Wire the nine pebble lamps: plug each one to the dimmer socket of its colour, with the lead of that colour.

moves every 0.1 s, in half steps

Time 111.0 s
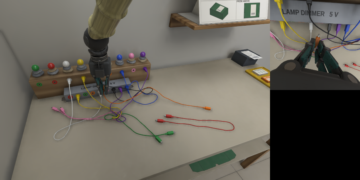C542 R465609379501600500599499512011e523470313

R417530502501458502500
R452552502501476502500
R484560503
R500558500
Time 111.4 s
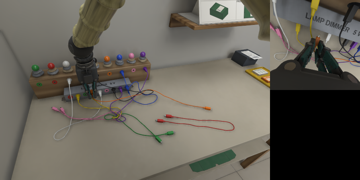C542 R453619379500600500595500531011e517480317

R504546501
R502526499500500500500
hold
hold
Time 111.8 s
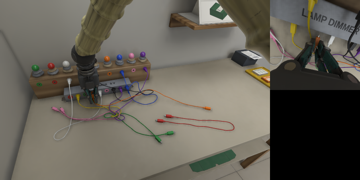C542 R454625379500600500595500531011e515484319

hold
hold
R501500504
R500500508
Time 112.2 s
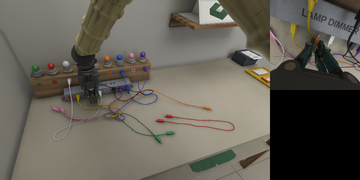C542 R454625379500600500595500531011e515484319

R498500513
R496500516
R494500516
R493500519502500501500
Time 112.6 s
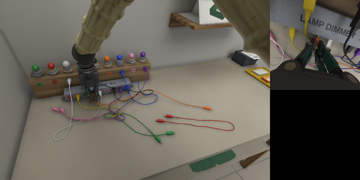C542 R453625382500600499595500531011e515486321

R494500521
R496500520
R496500516
hold
